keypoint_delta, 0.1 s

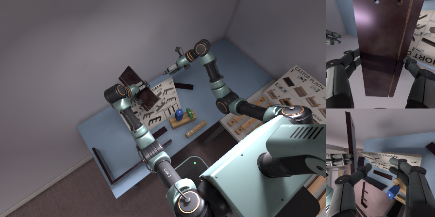R 37 785 581, -68 72 -9, 52 58 63, 39, tips 0 -29 145, 12 28 147, -12 28 147. L -116 813 468, 36 79 50, -65 60 -47, 92, tips 0 60 145, 12 -49 146, -12 -49 146. Base. Camera 1195, 1 91 41, 100 -1 0

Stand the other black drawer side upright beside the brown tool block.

R484469494490481493492495492t500500500i500500500m500500500 L529490514518482529513494482t500449492i500541492m500539493 B500500500
